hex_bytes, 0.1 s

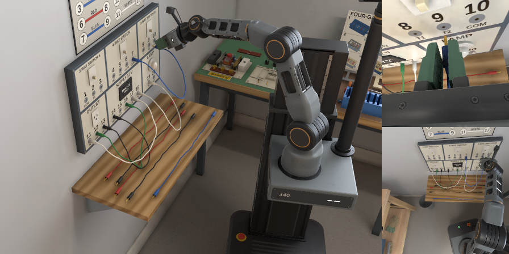R -94 873 1635, -79 54 30, 42 12 90, 11. Base. Camera 1213, 2 62 79, 100 -3 0

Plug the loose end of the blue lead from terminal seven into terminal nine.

81B80682A81D8197F3FFF800800800
